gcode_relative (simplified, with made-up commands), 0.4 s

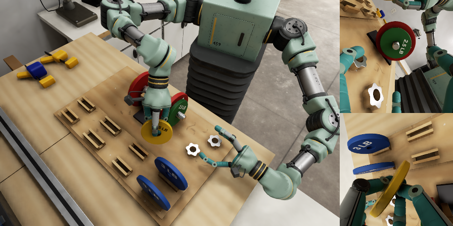R 623 -71 168, 50 17 -85, -75 -39 -53, 6, tips 0 -10 143, -12 -7 135, 7 6 142. L 525 109 105, -26 -97 0, 0 0 100, 121, tips 0 68 147, 60 -34 147, -60 -34 146. Base. Camera 910 119 738, -53 -26 -81, -45 89 1

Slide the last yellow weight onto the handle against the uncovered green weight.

T1 G91 G1 X-37.8 Y29.1 Z-5.0 A-11.4 B-5.0 C10.4 S29.5
T2 G91 G1 X0.0 Y0.0 Z0.0 A0.0 B0.0 C0.0 S121.8
